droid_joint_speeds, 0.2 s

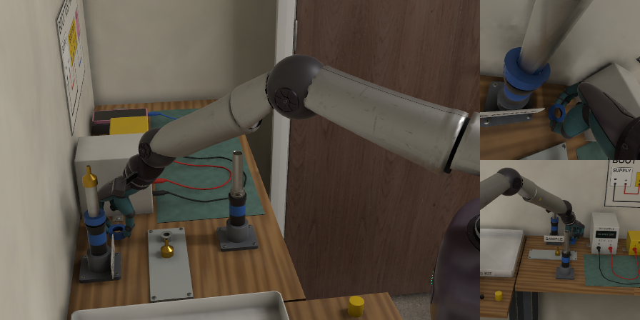R joints 3 81 -6 42 22 23 -21, 806 -42 32, -3 -1 -100, 100 3 -3, 33, tips 15 22 124, 23 69 125, 6 70 125, -10 40 61, -21 40 55. Torso joints 763. Camera 114 806 779, 38 -79 -48, -90 -44 1

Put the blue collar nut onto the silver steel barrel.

[0.00, -0.16, -0.01, 0.11, -0.02, 0.05, 0.01, 0.81, 0.000, 0.000, 0.000, 0.000, -0.005, 0.003, 0.000, 0.000, 0.000, 0.000, 0.000, -0.008, 0.000, 0.001, -0.006, -0.001]
